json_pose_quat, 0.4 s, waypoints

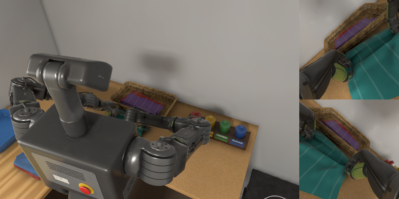R 452 25 38, 3 5 -100, 100 -7 3, 0, tips 16 43 123, 21 56 125, 3 57 125, -13 52 122, -28 54 109. L 482 214 17, -2 -5 -100, -98 21 1, 13, tips 15 -34 124, 21 -60 125, 4 -63 125, -13 -57 122, -28 -59 109. Base. Camera -302 -354 971, 69 29 -66, 35 -93 -5
{"right": {"position": [0.452, 0.025, 0.038], "rotation": [0.007, -0.730, -0.683, -0.027], "gripper": 0.000, "thumb": [0.016, 0.043, 0.123], "index": [0.021, 0.056, 0.125], "middle": [0.003, 0.057, 0.125], "ring": [-0.013, 0.052, 0.122], "little": [-0.028, 0.054, 0.109]}, "left": {"position": [0.482, 0.214, 0.017], "rotation": [0.021, 0.629, -0.777, 0.012], "gripper": 0.013, "thumb": [0.015, -0.034, 0.124], "index": [0.021, -0.060, 0.125], "middle": [0.004, -0.063, 0.125], "ring": [-0.013, -0.057, 0.122], "little": [-0.028, -0.059, 0.109]}, "base": [0.000, 0.000, 0.000]}

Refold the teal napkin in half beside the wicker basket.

{"right": {"position": [0.452, 0.024, 0.038], "thumb": [0.017, 0.060, 0.116], "index": [0.020, 0.045, 0.121], "middle": [0.004, 0.051, 0.122], "little": [-0.027, 0.054, 0.109]}, "left": {"position": [0.479, 0.213, 0.032], "rotation": [0.022, 0.630, -0.777, 0.012], "gripper": 0.033, "thumb": [0.015, -0.023, 0.124], "index": [0.021, -0.071, 0.125], "middle": [0.004, -0.071, 0.125], "ring": [-0.013, -0.072, 0.122], "little": [-0.028, -0.073, 0.110]}}
